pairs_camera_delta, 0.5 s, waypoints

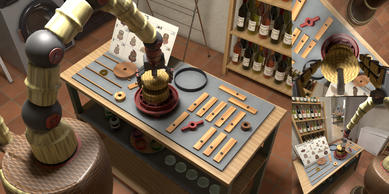R 44 -66 1662, 6 60 80, -100 8 1, 127. Base. Camera 1315, -7 -70 -71

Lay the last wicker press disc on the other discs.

position x=+2 y=+23 z=+23 rotation rx=+0.2 ry=+0.1 rz=-0.1 grip=+5 | base forward=+0 left=+0 turn_left=+0.0
